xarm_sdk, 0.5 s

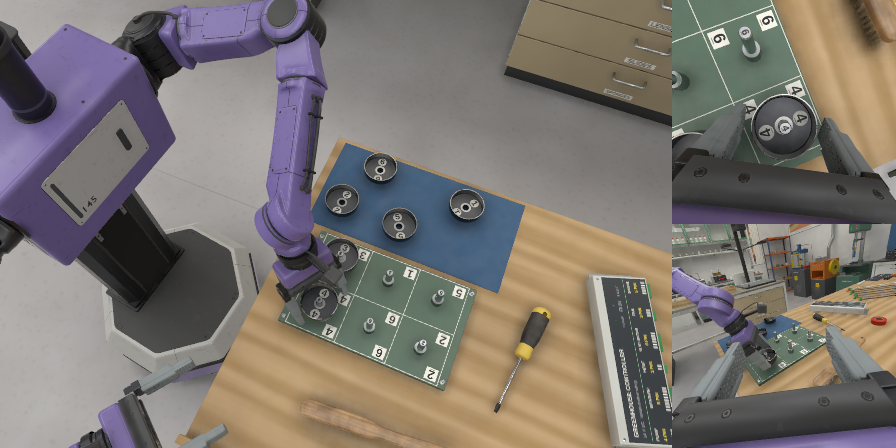R 526 -232 234, 47 88 -7, 88 -47 3, 94. L 561 15 51, 38 -18 -91, -43 -90 0, 86. Camera 745 -230 996, -22 38 -90, 87 50 -1
right.set_servo_cartesian([525.8, -232.0, 234.1, 156.8, -85.6, 84.9])
right.set_gripper_position(850)
left.set_servo_cartesian([561.1, 15.1, 51.2, -179.9, -25.0, -25.8])
left.set_gripper_position(778)

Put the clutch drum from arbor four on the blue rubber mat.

right.set_servo_cartesian([525.5, -231.7, 234.3, 156.6, -85.6, 85.2])
left.set_servo_cartesian([562.2, 14.3, 49.4, -179.9, -25.1, -25.8])
left.set_gripper_position(705)
